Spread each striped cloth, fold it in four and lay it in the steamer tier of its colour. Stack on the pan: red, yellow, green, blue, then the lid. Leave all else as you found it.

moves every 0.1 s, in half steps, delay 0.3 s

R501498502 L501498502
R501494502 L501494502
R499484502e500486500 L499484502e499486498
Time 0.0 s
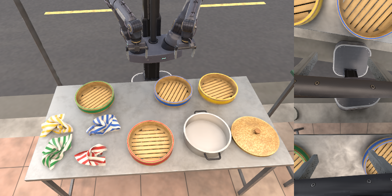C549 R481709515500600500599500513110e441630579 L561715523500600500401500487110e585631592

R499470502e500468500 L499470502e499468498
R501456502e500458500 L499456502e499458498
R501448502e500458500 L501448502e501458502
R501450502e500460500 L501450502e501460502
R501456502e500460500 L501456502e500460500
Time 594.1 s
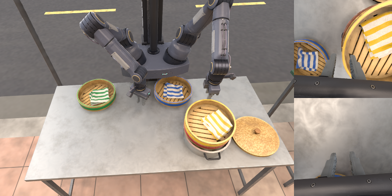C549 R487729432499600500416500554028e437615456 L581707426501599514499514401029e584601479

L502530506
L502532506
L500532506
L500534506e507516481
L500538508
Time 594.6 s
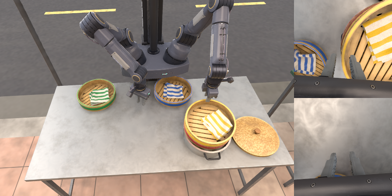C549 R487729432499600500416500554028e437615456 L581715427502599513499513401029e584604476

L500536508
L499522504
hold
hold
hold
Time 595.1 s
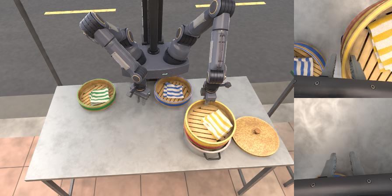C549 R487729432499600500416500554028e437615456 L581725428502599513499513401029e585607471

L501498502500500500487
hold
hold
L499498502
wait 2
L499498502500500500492
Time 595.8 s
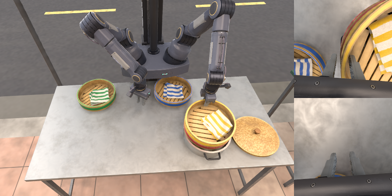C549 R487729432499600500416500554028e437615456 L582725428502599513499513401016e585607471

hold
L501498502500500500494
hold
hold
hold
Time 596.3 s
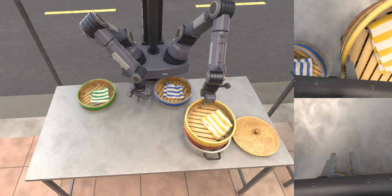C549 R487729432499600500416500554028e437615456 L581725428502599513499513401006e585607471

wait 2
L500496500
L499492498
L497488497
L497486497
L498484499
L498482501
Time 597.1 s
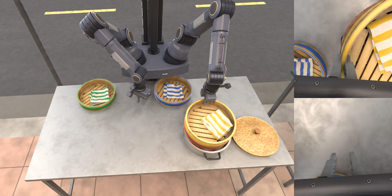C549 R487729432499600500416500554028e437615456 L582725428502599515499515401006e585607471

L500480500
L500480500
L498480501
L500480500496500499500
L509476502492500500500
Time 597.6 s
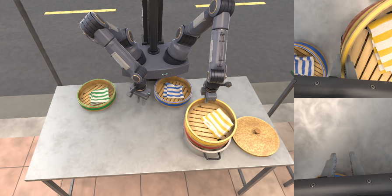C549 R487729432499600500416500554028e437615456 L581721427502599514499514401006e585606473

L518472505488500501500
L528476509488500501500
L534478509488500501500
L534488511492498500500
L534494511494498500500
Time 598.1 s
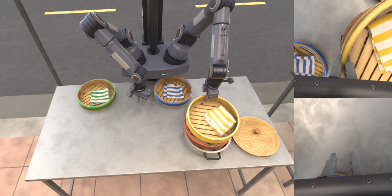C549 R487729432499600500416500554028e437615456 L584715428501600509499509400006e587602480

L533498513
L536498517496500499500
L537498519496500499500
L539496518
L539496520496500499500
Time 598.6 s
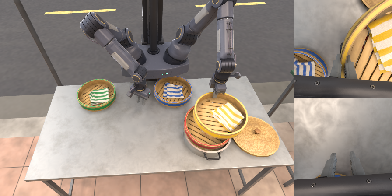C549 R487729432499600500416500554028e437615456 L594713431501600504499504400006e590600486

L539498520
L542498521496500499500
L541498519
L537498520496500501500
L539498520
